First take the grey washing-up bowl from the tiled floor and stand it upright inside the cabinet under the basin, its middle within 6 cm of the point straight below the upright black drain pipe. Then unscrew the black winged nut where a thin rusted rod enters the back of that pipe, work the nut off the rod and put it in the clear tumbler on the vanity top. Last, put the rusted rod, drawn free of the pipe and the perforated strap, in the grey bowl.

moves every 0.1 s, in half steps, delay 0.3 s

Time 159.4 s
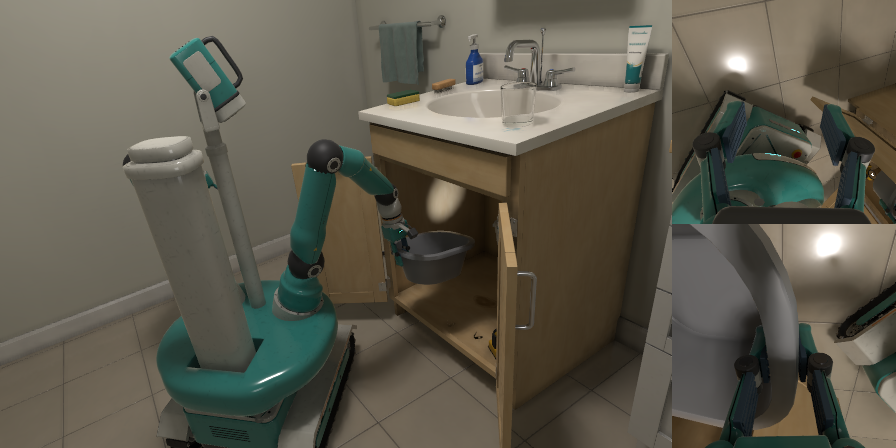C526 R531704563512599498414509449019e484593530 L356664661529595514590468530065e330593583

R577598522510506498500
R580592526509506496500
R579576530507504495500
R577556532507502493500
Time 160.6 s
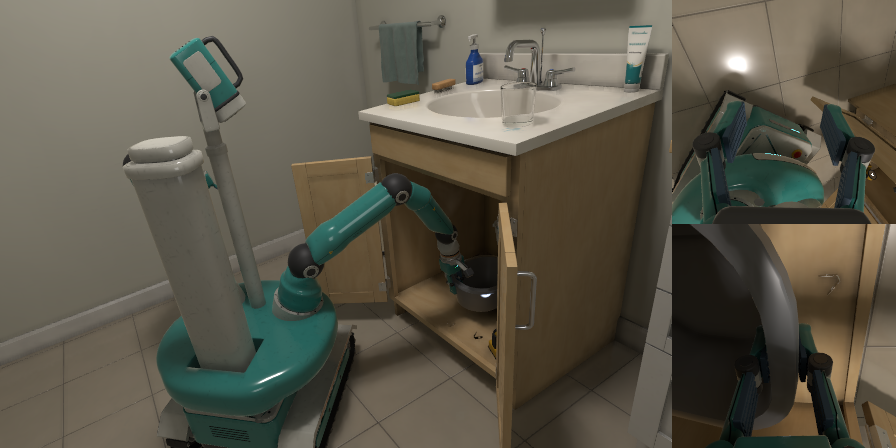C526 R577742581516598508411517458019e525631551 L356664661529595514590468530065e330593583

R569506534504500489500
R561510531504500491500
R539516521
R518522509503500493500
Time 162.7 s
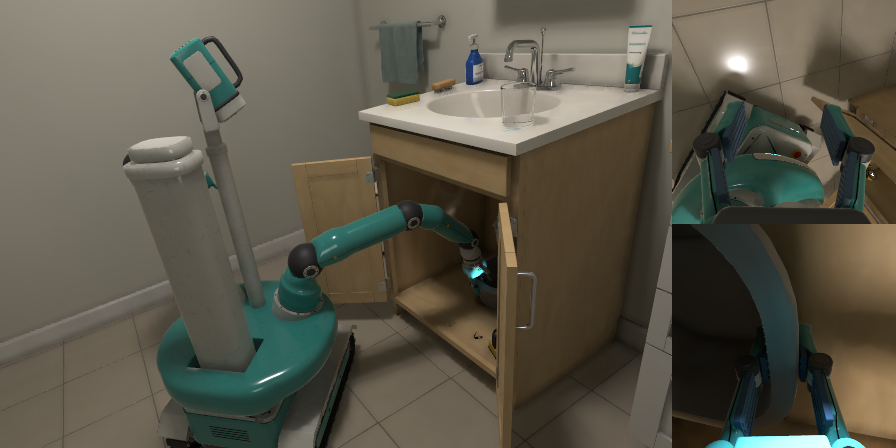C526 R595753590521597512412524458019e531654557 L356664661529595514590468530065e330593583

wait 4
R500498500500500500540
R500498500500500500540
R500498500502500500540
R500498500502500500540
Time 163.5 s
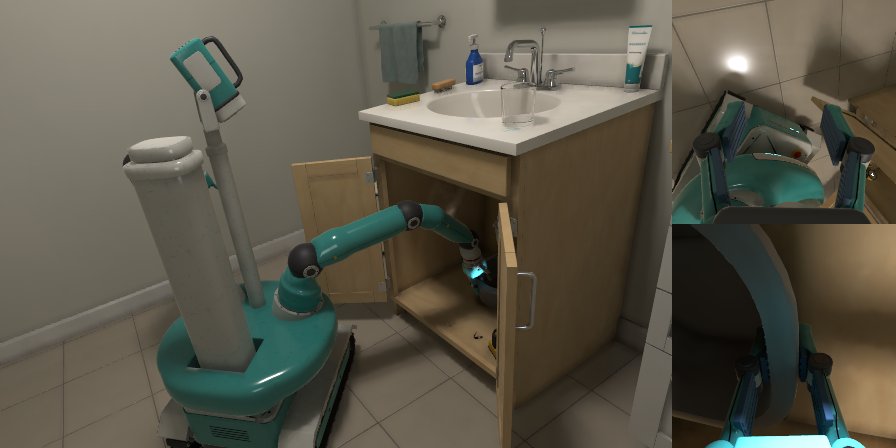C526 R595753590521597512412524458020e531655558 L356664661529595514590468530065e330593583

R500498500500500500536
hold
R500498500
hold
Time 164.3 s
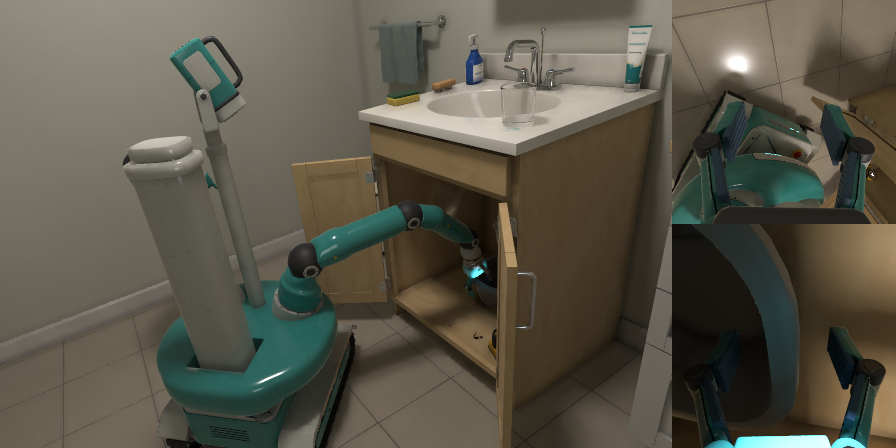C526 R595753590521597512413524458075e531654557 L356664661529595514590468530065e330593583

R489430494500500498500
R488422492498498498500
R506438489496484491500
R538466487492466479500
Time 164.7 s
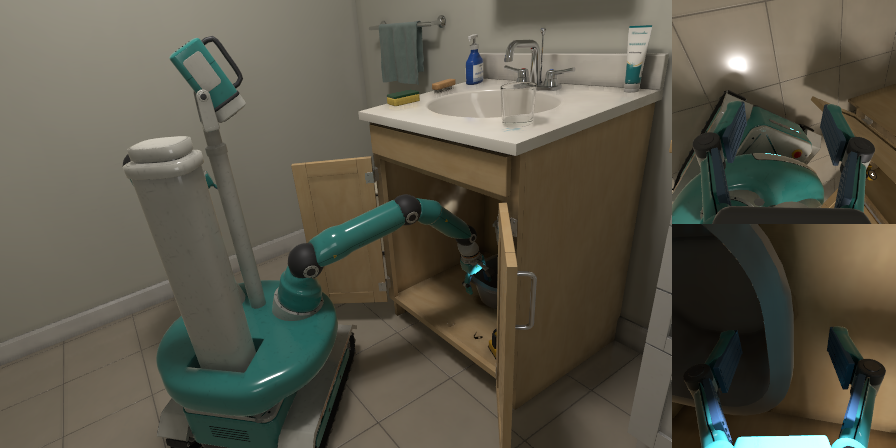C526 R593745589522597511413525458075e529646556 L356664661529595514590468530065e330593583

R559490487489454472500
R561488488488450470500
R557480489488452468485
R553476490487452466500
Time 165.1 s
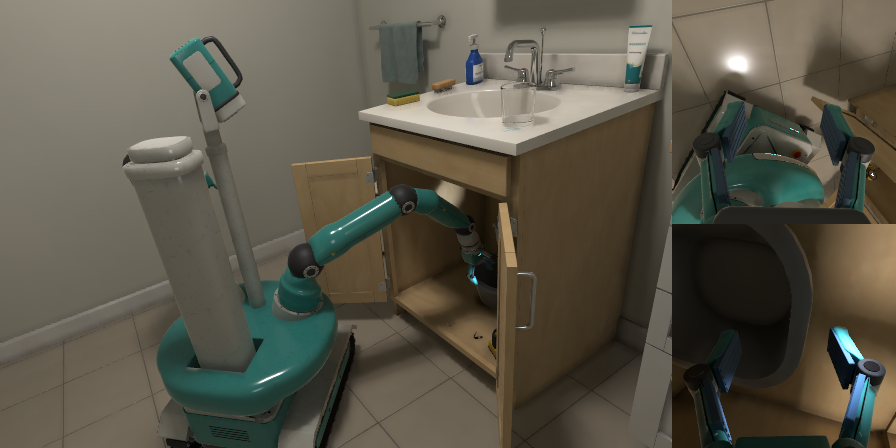C526 R601737586535593512432534435075e528641554 L356664661529595514590468530065e330593583

R547472491485452464470
R545468490483454465500
R541464492483456465470
R539464493483456463500
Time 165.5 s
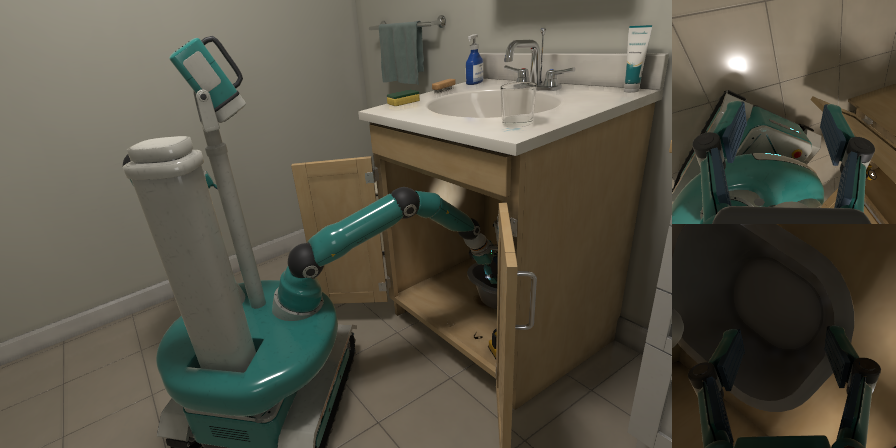C526 R611732584550585517464539415059e529641551 L356664661529595514590468530065e330593583

R535462493483458465482
R529464494483462466500
R528462495482466467476
R527460493479466465500
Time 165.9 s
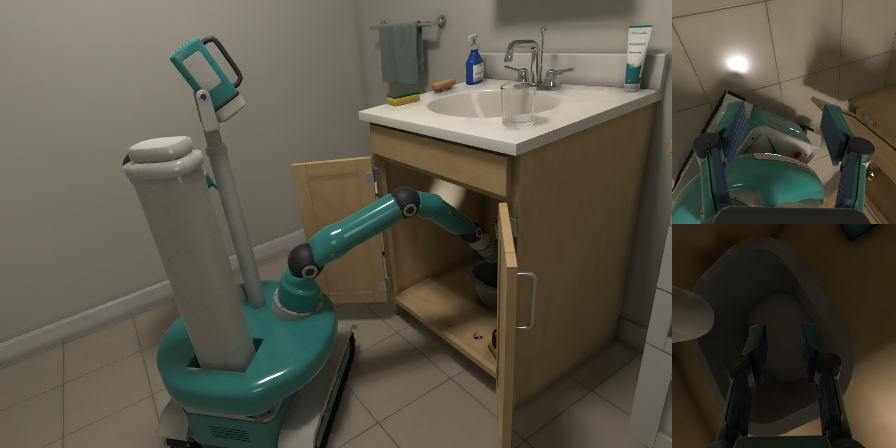C526 R620724583565571527508529405019e529639548 L356664661529595514590468530065e330593583

R525456493478466461500
R524452496478464457500
R522450496475464456500
R518450497475466456500
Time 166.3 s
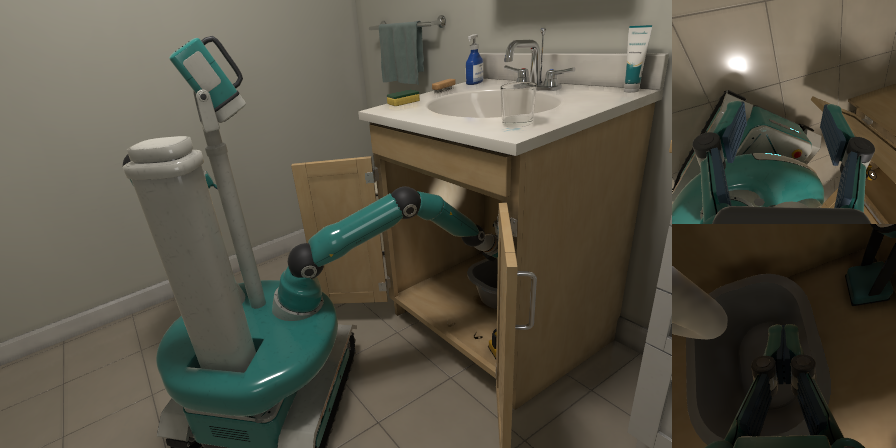C526 R625717582573559534534512407000e529638545 L356664661529595514590468530065e330593583

R516450497475468456500
R513450495473470456500
R510448498473472454500
R507448497475474452500
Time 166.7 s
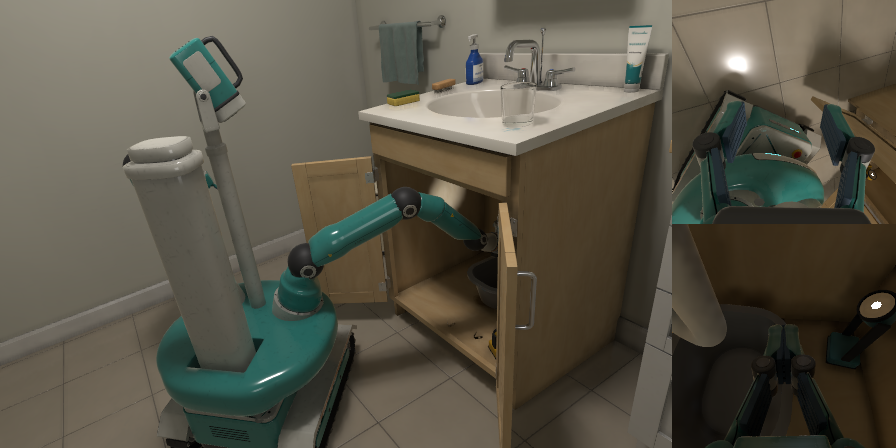C526 R629707581580541544555480419000e529637541 L356664661529595514590468530065e330593583

R506448497475474452500
R502448498473476452500
R500448498472476450500
R498448498474478450500
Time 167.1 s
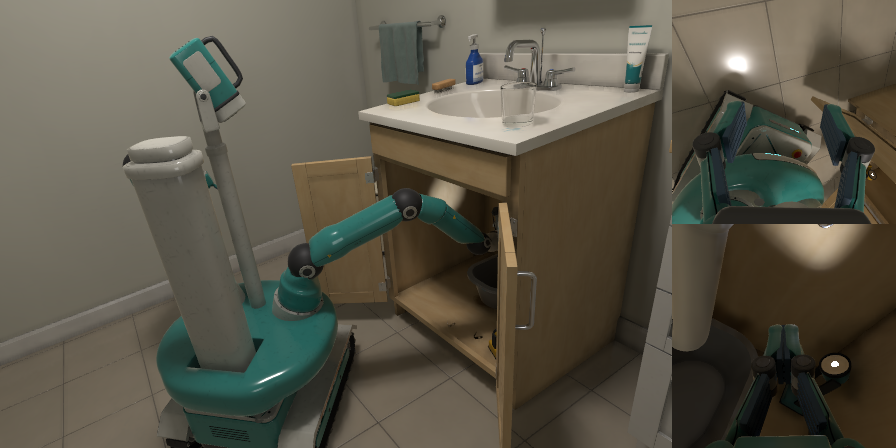C526 R630696581581522554557446438000e529637538 L356664661529595514590468530065e330593583

R496450499474478450500
R492448500474480450500
R489450498476482450500
R489450496476482448500
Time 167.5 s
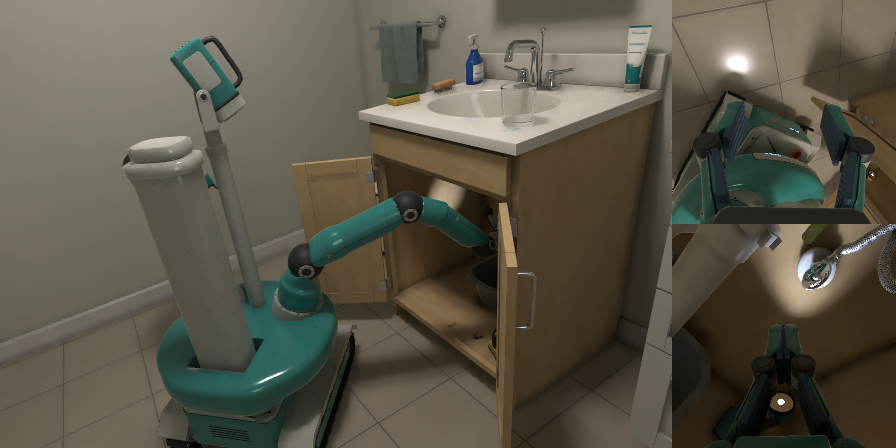C526 R630684580575503566536414463000e529638535 L356664661529595514590468530065e330593583

R487454498476484450500
R488460500480486459500
R489468498486490470500
R493480497492494479500
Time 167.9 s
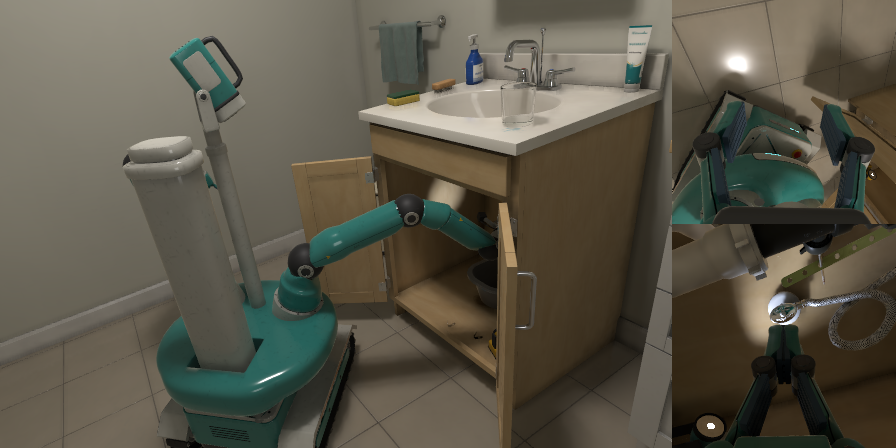C526 R627675580566491574508402481000e530639532 L356664661529595514590468530065e330593583

R498486500495496487500
hold
hold
hold
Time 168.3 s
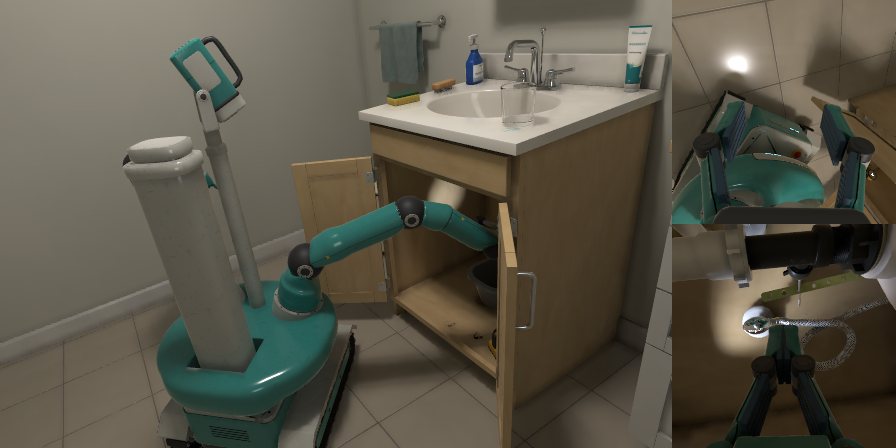C526 R626671580560486579492401489000e530640531 L356664661529595514590468530065e330593583

R514488518
R527476536
R533472545
R534470540
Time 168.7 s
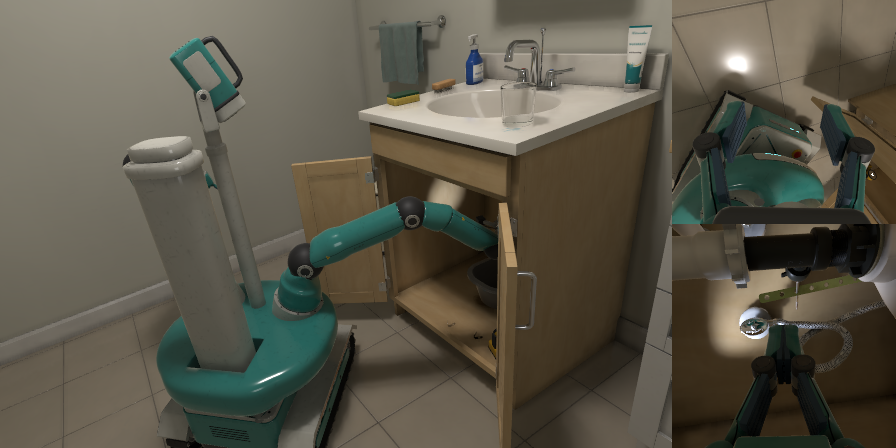C526 R627670581560486579492401489000e530641532 L356664661529595514590468530065e330593583

R534472542500502500500
R532472541
R524482540
R515490536
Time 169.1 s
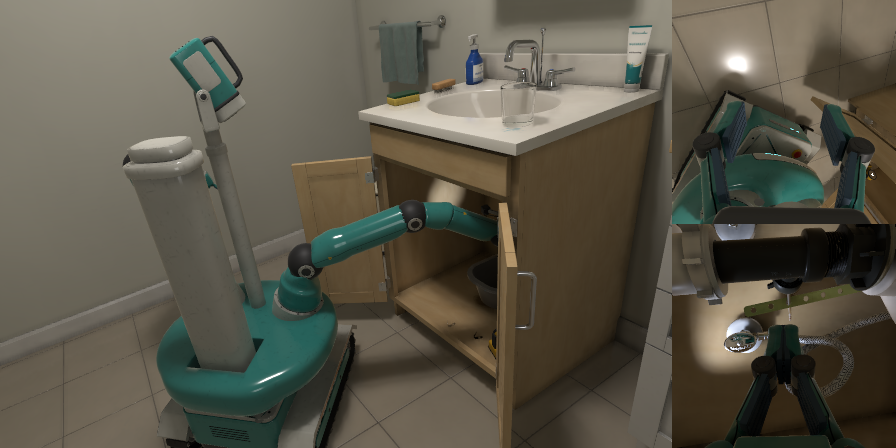C526 R634664590560486579492401489000e532647537 L356664661529595514590468530065e330593583

R507502525
R502508512
R499514504
R499516504
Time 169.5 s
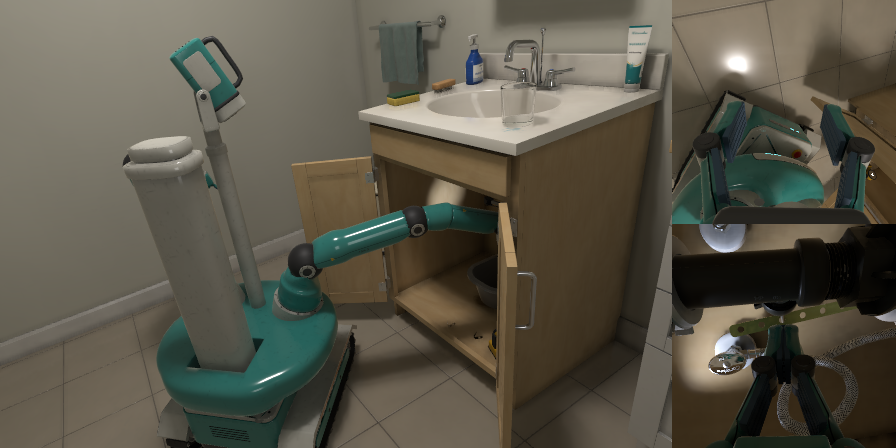C526 R638663598560486579492401489000e534653542 L356664661529595514590468530065e330593583

R499516504
R499514504
R499512506
R500510510
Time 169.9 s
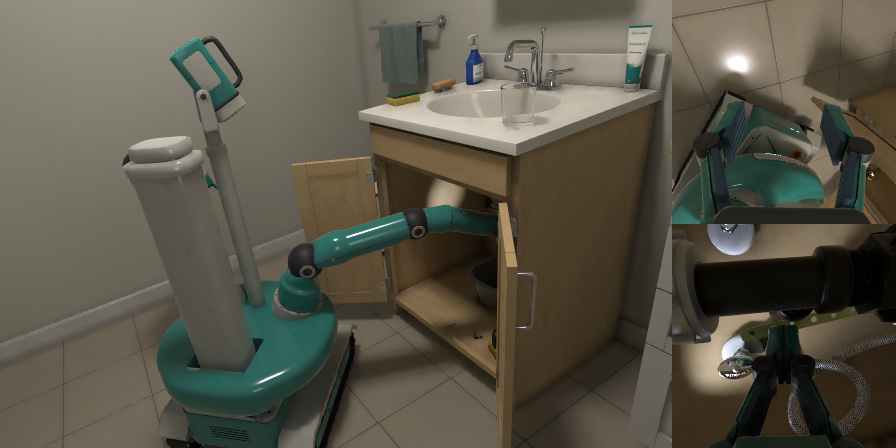C526 R638666599560486579492401489000e534655543 L356664661529595514590468530065e330593583

R498506513
R498502513
R499502514
R498500521
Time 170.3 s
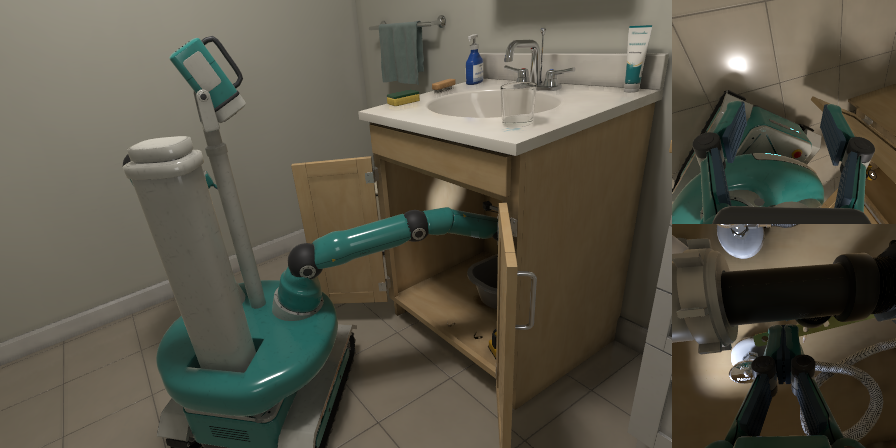C526 R637669601560486579491401489000e534657544 L356664661529595514590468530065e330593583

R497500525
R497500527
R500502508
R503504485
